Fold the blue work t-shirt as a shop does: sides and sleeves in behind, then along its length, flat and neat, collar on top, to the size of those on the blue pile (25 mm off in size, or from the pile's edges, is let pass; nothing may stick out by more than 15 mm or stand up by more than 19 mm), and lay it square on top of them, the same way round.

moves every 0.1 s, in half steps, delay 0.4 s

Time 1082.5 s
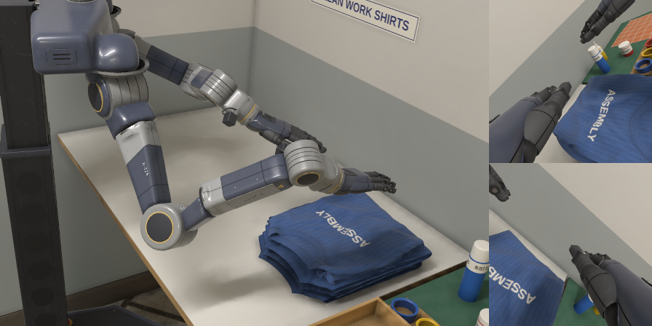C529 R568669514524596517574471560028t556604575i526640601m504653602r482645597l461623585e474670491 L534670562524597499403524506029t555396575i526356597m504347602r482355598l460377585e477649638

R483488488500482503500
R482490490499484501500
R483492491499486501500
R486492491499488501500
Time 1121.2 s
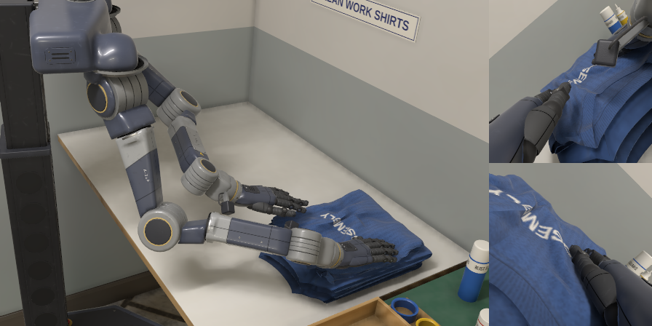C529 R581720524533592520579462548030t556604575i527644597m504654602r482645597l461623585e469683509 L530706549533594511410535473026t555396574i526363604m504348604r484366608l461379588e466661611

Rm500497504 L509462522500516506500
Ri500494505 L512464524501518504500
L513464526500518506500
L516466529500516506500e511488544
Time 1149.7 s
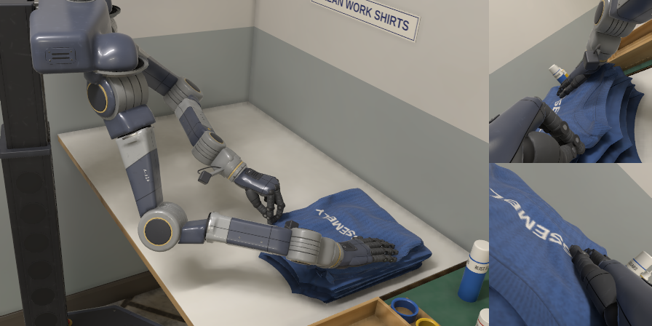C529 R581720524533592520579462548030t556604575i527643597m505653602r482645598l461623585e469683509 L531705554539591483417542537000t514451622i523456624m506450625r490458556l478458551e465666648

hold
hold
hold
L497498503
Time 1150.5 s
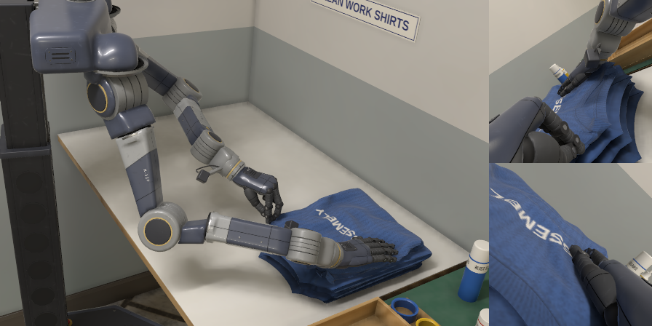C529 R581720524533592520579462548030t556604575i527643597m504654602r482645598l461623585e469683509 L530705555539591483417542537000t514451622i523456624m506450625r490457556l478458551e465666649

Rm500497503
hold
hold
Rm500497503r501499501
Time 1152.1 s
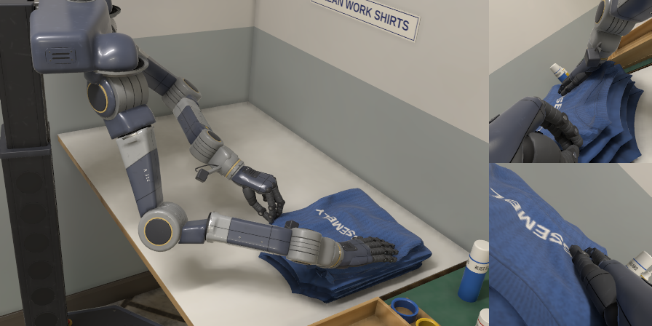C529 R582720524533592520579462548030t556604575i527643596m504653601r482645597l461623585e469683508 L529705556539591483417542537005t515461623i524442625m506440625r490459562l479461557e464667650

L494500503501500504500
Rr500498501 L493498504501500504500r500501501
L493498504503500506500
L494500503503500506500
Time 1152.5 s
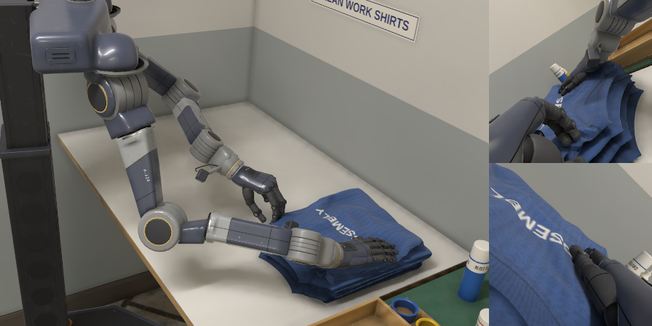C529 R581720524533592519579462548030t556604575i527644596m504654602r482645597l461623585e469683508 L529705556539591483417542537020t516471624i524435625m507435625r490459564l478461560e464667650

L496498501501500504500
Rm500496503r500499501 L494498503501500504500
L496498504503500506500
L497498503503500506500e513486499
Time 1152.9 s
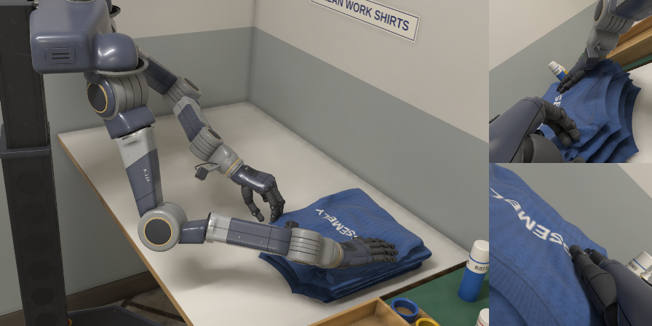C529 R581720524533592520579462548030t556604575i527643597m504653602r482645597l461623585e469683509 L528705557535592484416539537021t515471624i524435625m507435625r490460566l478461560e465666651

L500496500501500504500
Rm500497504 L499490501503500503500
Rr500499502 L499486501501498501500
L497482503
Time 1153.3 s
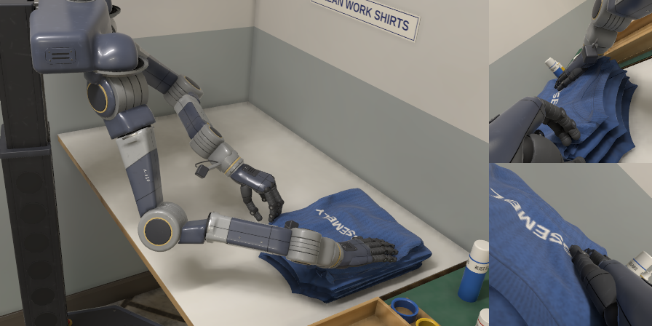C529 R581720524533592520579462548029t556604575i527643597m504653602r482645597l461623585e469683508 L527705557532594486414535538021t515471624i524435625m507435625r490460566l478461560e466665651

L497480503501498501500
L499478501
Rm500497504 L499478501501498501500
L497478500500496503500
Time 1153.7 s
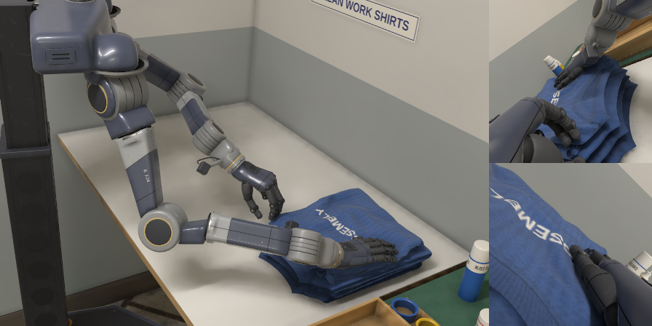C529 R581720524533592520579462548030t556604575i527643597m504653602r482645597l461623585e469684508 L527703557530595487413532538021t515471624i524435625m507435625r490460566l478461560e468662650

L499476501500496503500
Ri499494505 L501474501500494503500
L503474503501492501500e512482492
L504474504501492501500
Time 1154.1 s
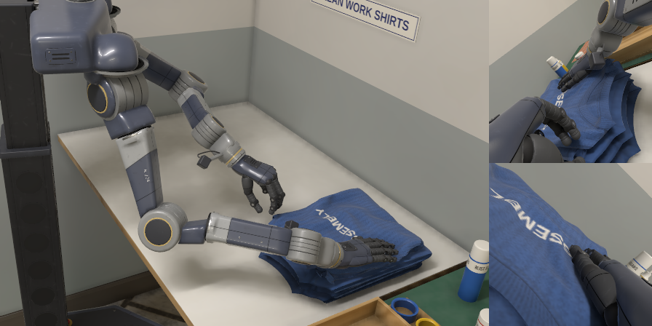C529 R581720524533592520579462548030t556604575i527643597m504653602r482645597l461623585e469684508 L527699558529595488412531537021t515471624i524435625m507435625r490460566l478461560e469661650

Ri500495506 L505474506500492503500
L507472504500492503500
L507472504501492501500
L510474507501492501500
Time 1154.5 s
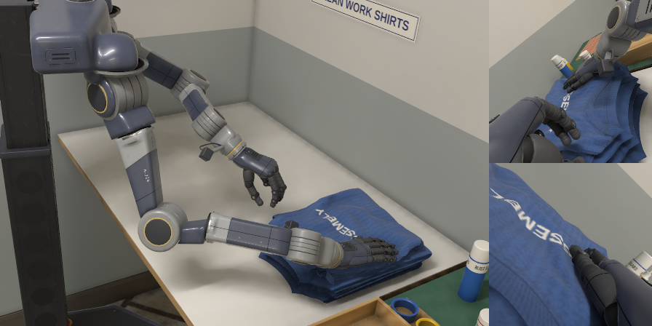C529 R581720524533592520579462548030t556604575i526643597m504653602r482645597l461623585e469683508 L527693558528596490410529533021t515471624i524435625m507435625r490460566l478461560e471658649

L511474509500492503500
L514474509500492503500
L514476509503492503500
L514476509503492503500
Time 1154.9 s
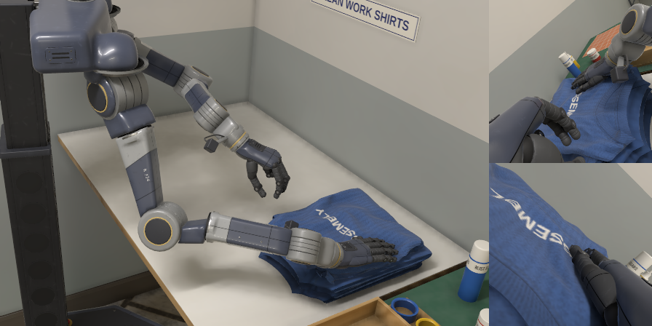C529 R581720524533592520579462548030t556604575i527643597m504653602r482645597l461623585e469683509 L529688559526596492408528527021t515471624i524435625m507435625r490460566l478461560e473655647

Rr500498501 L512478510500492503500
Rm500496503 L512480510499494501500e510482499
L514482509501494501500
L514480509501494501500
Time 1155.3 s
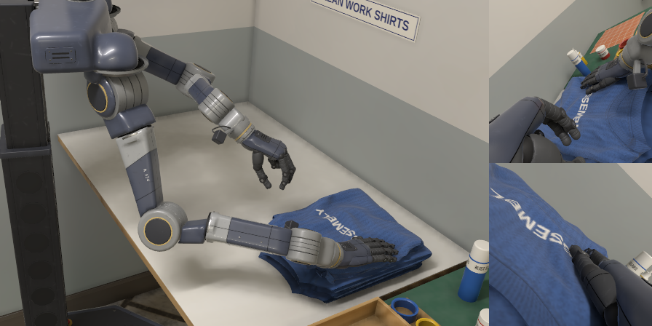C529 R581720524533592520579462548030t556604575i527643597m504653602r482645597l461623585e469683509 L532682561525597494406525522021t515471624i524435625m507435625r490460566l478461560e475652645

Rr500499502 L513482507501494501500
Rm501497504 L513486507
L508488506500496500500
L504494504
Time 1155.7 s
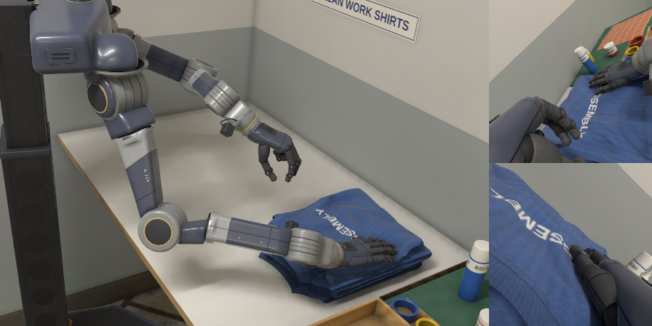C529 R581720524533592520579462548030t556604575i527643597m504653602r482644597l461623585e469684509 L535678563523597496404524517021t515471624i524435625m507435625r490460566l478461560e477649645

hold
hold
L499498501
hold
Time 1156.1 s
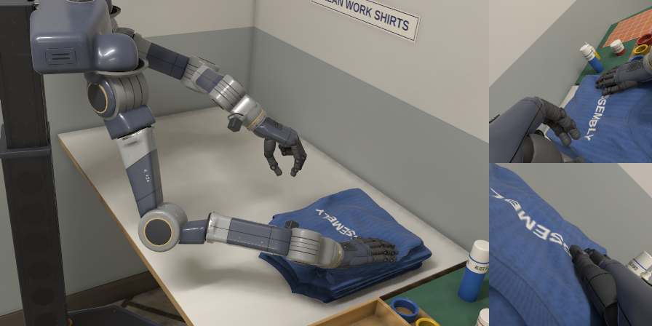C529 R581720524533592520579462548030t556604575i527644597m504653602r482645597l461623585e469684508 L538675564523597497404523514021t515471624i524435625m507435625r490460566l478461560e478647644

Lt514496500i501489502m500495502r500500501
Lt538477492i503459498m500478505r500500517l500500504
L499500501t549458477i503441487m499444499r497473548l497492529
Rm500497504 Lt536444462i501437472m498423479r493422547l488457544
Lt504443455i500461475m498437473r493402517l480425525
Lt491463469i500481483r496424488l481429500
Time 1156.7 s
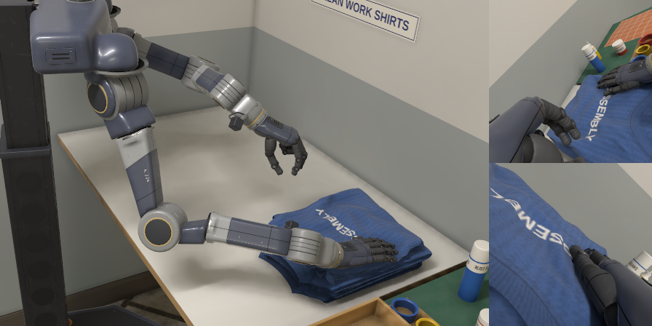C529 R581720524533592520579462548030t556604575i527643597m505653602r482645597l461623585e469684508 L538675564523597497404523513021t518470624i524433626m507434625r490460566l478461560e478646643

Lt492484485i500493493l493459485
Ri500494506 Lt494494496i500496496m499497496r500490491l500484488
L499500501t496498499r500494494l502492493
Rr500498502 L501504504t496498501
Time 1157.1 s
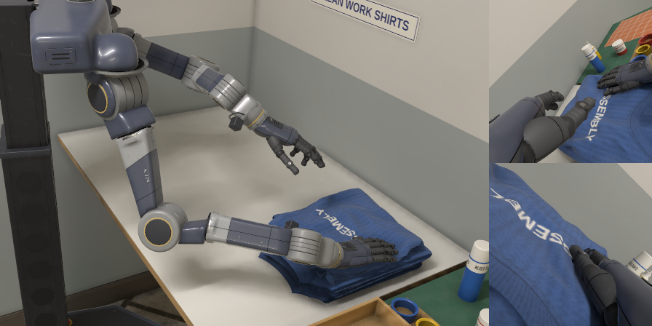C529 R581720524533592520579462548030t556604575i527643597m504654602r482645597l461623585e469684508 L538675564523597497404523513039t569415589i527364604m505358613r484393620l466424605e478646643

Rm500496503 L504508507500502500500
L507510510499504499500
Rr500499502 L507512510499504499500
Ri500495506 L508514509499504499500
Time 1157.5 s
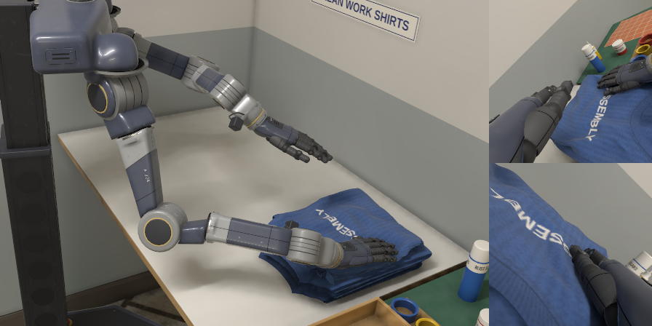C529 R581720524533592520579462548030t556604575i527643597m504653602r482645597l461623585e469684508 L538675564523597497404523513029t558396573i527357597m504348602r483358600l460379587e478647644

L510514510499504499500
Rm500497504 L508514512500504497500
Rr500499501 L508516512500504497500
Rm500497504 L511518512499504499500
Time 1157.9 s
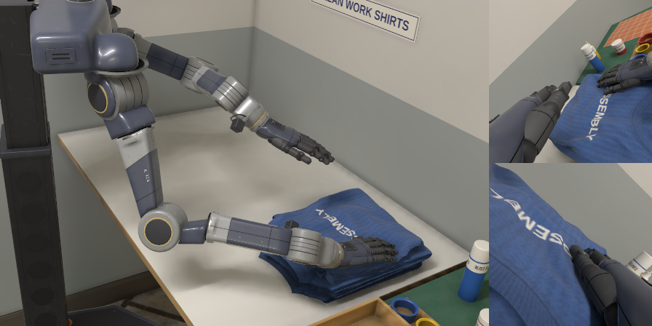C529 R582720524533592520579462548029t556604575i527643597m504653602r482645598l461623585e469684508 L540677566523597496404523515029t556396575i527356597m504347602r483356598l460377585e477648646

L511520512499504499500
L510520513500506497500
L510520513500506497500
L510522513499506499500e494504514
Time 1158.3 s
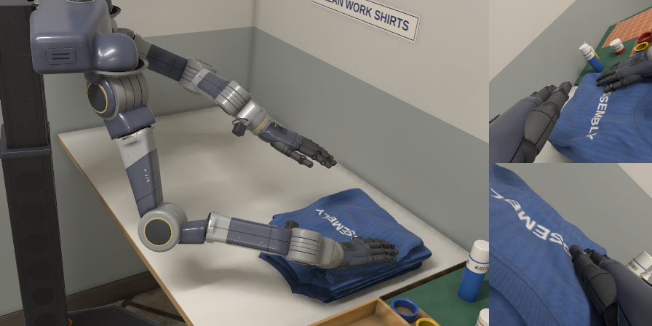C529 R581720524533592520579462548030t556604575i527643597m504653602r482645598l461623585e469684508 L542680568524597495405525518029t556396575i527356597m504347602r483356598l460377585e475650648

Rr501498501 L510522513499506499500
L510522513499504496500
L511524512499504496500
Ri500494505r500499501 L511524512499506499500
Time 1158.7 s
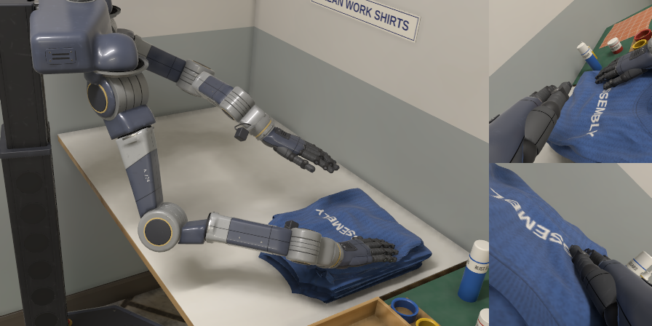C529 R581720524533592520579462548030t556604575i527644597m504653602r482645598l461623585e469684508 L545685570526596494406526522029t556396575i527356597m504347602r483356598l460377585e473652651

L510522513499506499500
L508524512500506497500
Rr500499502 L508526512500506497500
L508526512499506496500
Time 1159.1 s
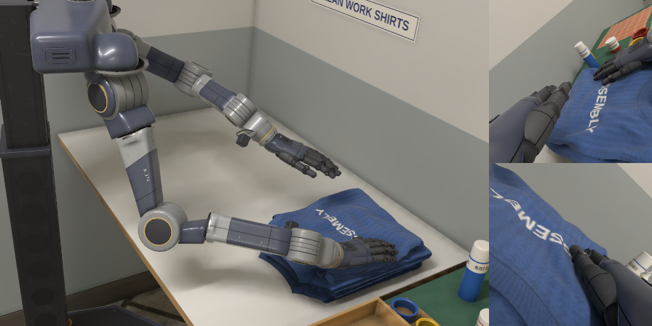C529 R581720524533592520579462548030t556604575i527644597m504653602r483644597l461623585e469683508 L547690573527596492407528525029t556396575i527356597m504347602r483356598l460377585e472654653

Ri500495506 L508524512497506497500
L507526510499506499500
L507526510500506497500e496502507
L507526510500506497500
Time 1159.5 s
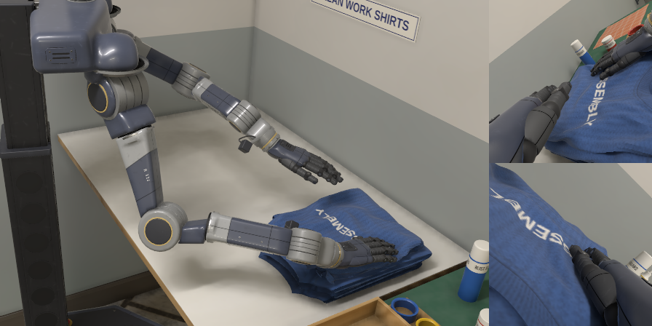C529 R582720524533592520579462548030t556604575i527643596m504653602r483645597l461623585e469683508 L549696575528596491409530530029t556396575i527356597m504347602r483356598l460377585e470656655

L507524510497504497500
L507526510499504499500
L505526509499504499500
L505524509
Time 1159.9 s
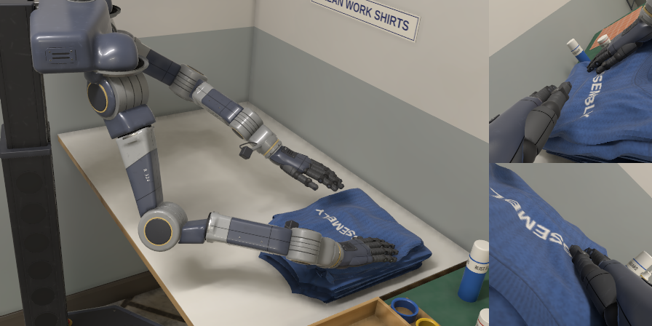C529 R581720524533592519579462548030t556604575i527644596m504653602r483645597l461623585e469683509 L551702577530595489411532534029t556396575i527356597m504347602r483356598l460377585e468658657

Ri500494506r499498502 L503524509499502499500
L501524507500504497500
L498524504
Ri500495506 L498522504
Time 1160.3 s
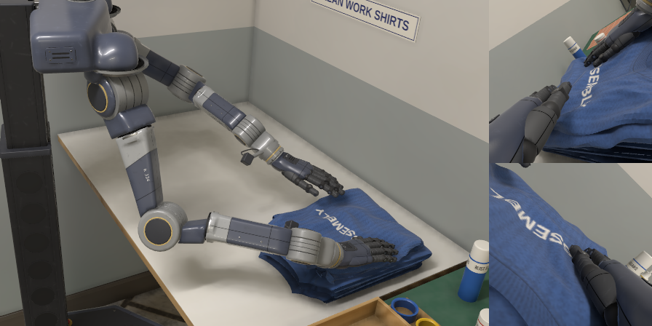C529 R581720524533592520579462548030t556604575i527644597m504653602r483645597l461623585e469683509 L553707579530594487413533536029t556396575i527356597m504347602r483356598l460377585e467660658

L497520503
L496520504
Rr500499501 L496520504
L498518504
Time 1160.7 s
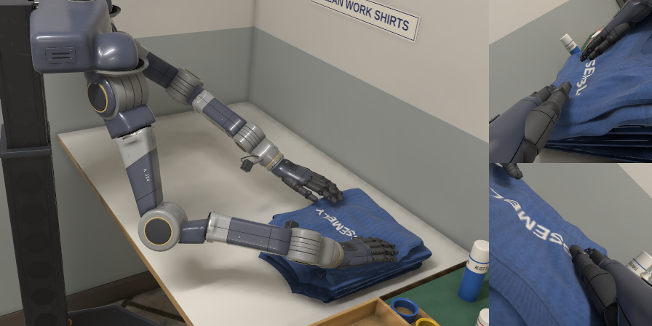C529 R581720524533592520579462548029t556604575i527643597m504653602r482645598l461623585e469683509 L554713581531594486414534538029t556396575i527356597m504347602r483356598l460377585e465662657

L499516501
L497514503
L497514503e501500499
hold
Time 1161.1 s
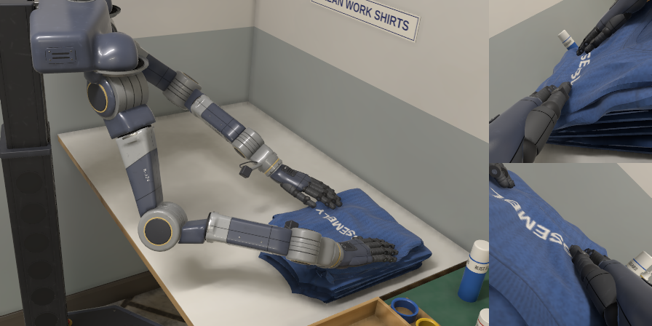C529 R581720524533592520579462548030t556604575i527644597m504653602r482645598l461623585e469683509 L553717581531594486414534538029t556396575i527356597m504347602r483356598l460377585e464664656

Li500501501m500501502r500501501
L499504501
Rm501497504 Li500502502m501502503
hold
